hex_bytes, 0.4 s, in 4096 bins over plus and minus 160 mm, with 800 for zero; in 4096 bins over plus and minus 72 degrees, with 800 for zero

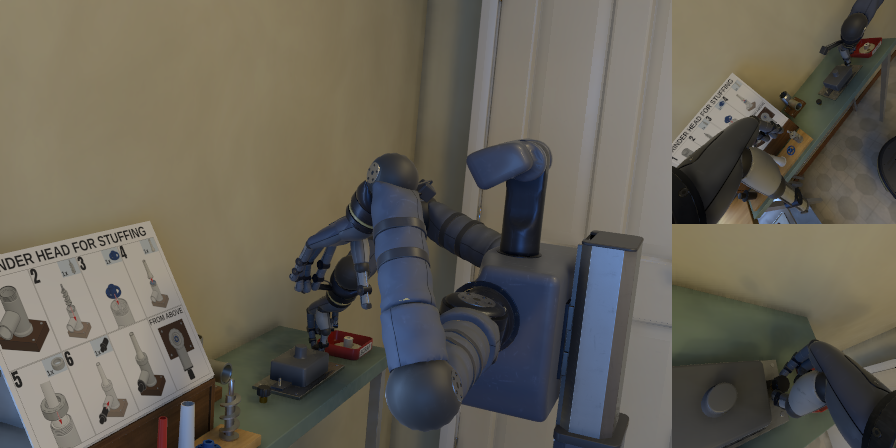R 2 624 1801, 0 100 -1, -45 1 89, 10, tips 15 29 124, 15 64 125, 7 43 67, -10 40 59, -21 40 54. L 27 352 1277, 0 100 0, 71 0 -70, 96, tips 15 12 123, 21 -106 124, 4 -106 125, -13 -107 122, -28 -104 102. Base. Camera 669, 1 19 98, 100 -7 0

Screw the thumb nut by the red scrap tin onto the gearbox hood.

7F38028088037F767BDAF7E16FA8417D491985C80180181F8027FF8157FA7FF819800800800800800800000800800800800800800800800800800800800800800800800800800
